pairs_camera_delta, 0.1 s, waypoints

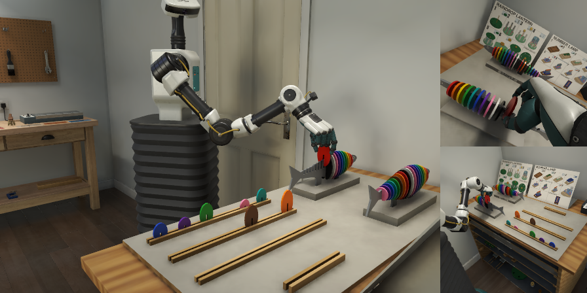R 366 12 1208, 19 93 33, 63 14 -76, 30, tips 15 16 124, 15 76 125, 6 45 62, -10 43 56, -22 42 51. Base. Camera 439, -1 -98 -22

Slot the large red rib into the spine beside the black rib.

position x=+0 y=+9 z=+2 rotation rx=+0.0 ry=-0.1 rz=+0.0 grip=-15 thumb thumb_x=+1 thumb_y=+12 thumb_z=-2 index index_x=+1 index_y=-12 index_z=-2 middle middle_x=+0 middle_y=+0 middle_z=+0 ring ring_x=+0 ring_y=+0 ring_z=+0 little little_x=+0 little_y=+0 little_z=+0 | base forward=+0 left=-1 turn_left=+0.0
